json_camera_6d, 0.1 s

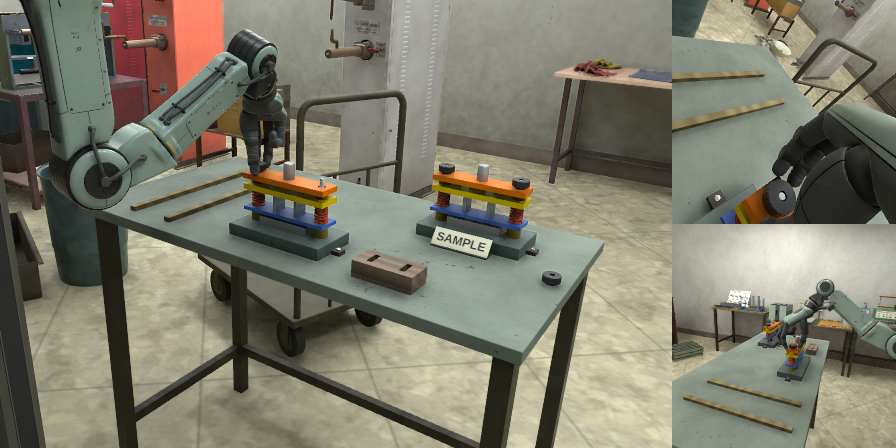R -160 -126 1306, -3 93 36, 10 -36 93, 44, tips 19 24 149, 30 88 150, 8 87 150, -13 48 80. Base. Camera 507, 4 -93 -36
{"arm": {"position": [-0.160, -0.126, 1.306], "rotation": [-0.994, -0.066, 0.082, 0.101, -0.358, 0.928], "gripper": 0.044, "thumb": [0.019, 0.024, 0.149], "index": [0.030, 0.088, 0.150], "middle": [0.008, 0.087, 0.150], "ring": [-0.013, 0.048, 0.080]}, "base": [0.000, 0.000, 0.000]}

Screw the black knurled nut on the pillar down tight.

{"arm": {"position": [-0.161, -0.126, 1.306], "rotation": [-0.964, 0.060, -0.259, -0.263, -0.355, 0.897], "gripper": 0.044, "thumb": [0.019, 0.025, 0.149], "index": [0.030, 0.088, 0.150], "middle": [0.008, 0.087, 0.150], "ring": [-0.013, 0.048, 0.080]}, "base": [0.000, 0.000, 0.000]}
